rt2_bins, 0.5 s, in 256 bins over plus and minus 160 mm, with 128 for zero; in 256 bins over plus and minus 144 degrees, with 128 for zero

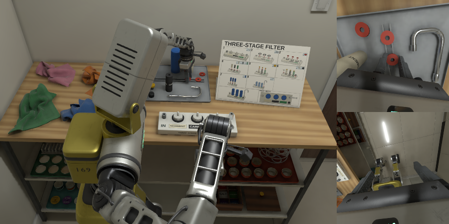R 309 -143 1169, 0 0 -100, 0 -100 0, 110. L 296 703 880, 13 -4 -99, -34 -94 -1, 31. Base. Camera 193 -676 1938, 0 72 -69, 100 1 1

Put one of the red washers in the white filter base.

0 128 128 128 128 128 128 0 114 52 153 128 128 105 205 128 128 128
